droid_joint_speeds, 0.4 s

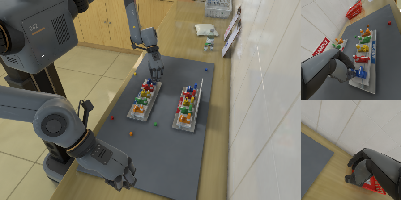R joints 99 94 -112 114 72 -38 50, 611 -351 251, 1 1 -100, 100 3 1, 28, tips 17 24 123, 25 68 125, 6 69 124, -13 40 67. L joints 74 98 -118 128 46 -9 29, 448 274 75, 0 -1 -100, -72 69 0, 5, tips 17 -36 124, 24 -58 124, 6 -58 125, -14 -43 56. Torso joints 701. Base. Camera 786 -545 755, -29 66 -69, 92 40 0

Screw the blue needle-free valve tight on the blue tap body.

[0.00, -0.01, 0.00, 0.00, -0.01, 0.00, 0.01, 0.71, 0.000, 0.000, 0.000, 0.000, 0.000, 0.000, 0.000, 0.000, 0.000, 0.000, 0.000, 0.000, 0.72, -0.19, -0.48, -0.08, 2.00, -0.02, -1.96, 1.00, 0.001, -0.016, -0.012, 0.000, 0.010, -0.004, 0.000, 0.005, -0.002, 0.000, 0.000, 0.000, 0.002, 0.000, 0.000, 0.000]
